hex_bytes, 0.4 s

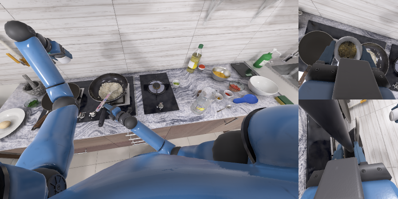R -290 600 337, -82 16 55, -3 -97 25, 32. L -522 355 552, -14 81 56, 97 0 24, 69. Base. Head -10 56. Camera 713, 0 83 56, 100 0 0

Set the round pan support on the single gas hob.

8038068DE800800800A8C8008008008008008005F5800800800800800
